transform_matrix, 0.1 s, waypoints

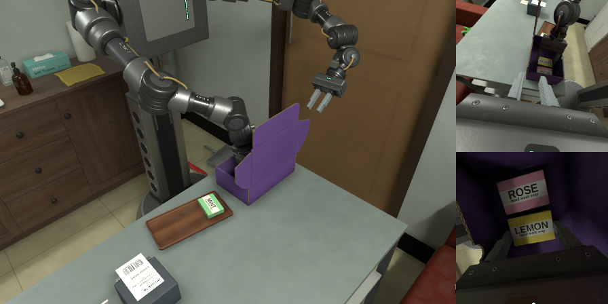R 553 -9 809, 4 26 -97, 100 2 4, 85. L 631 221 1006, 3 -81 -58, -100 -2 -2, 30. Base. Camera 1193 -676 1609, -60 52 -61, 68 73 -5
right matrix: -0.027 0.999 0.036 0.553 0.966 0.017 0.257 -0.009 0.256 0.042 -0.966 0.809; gripper: 0.085
left matrix: -0.011 -1.000 0.027 0.631 -0.584 -0.015 -0.811 0.221 0.811 -0.025 -0.584 1.006; gripper: 0.030
base: 0.000 0.000 0.000

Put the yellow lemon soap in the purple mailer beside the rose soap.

right matrix: -0.026 0.999 0.038 0.553 0.967 0.016 0.255 -0.009 0.255 0.043 -0.966 0.808; gripper: 0.098
left matrix: -0.011 -1.000 0.026 0.631 -0.584 -0.015 -0.811 0.221 0.811 -0.024 -0.584 1.006
base: 0.000 0.000 0.001
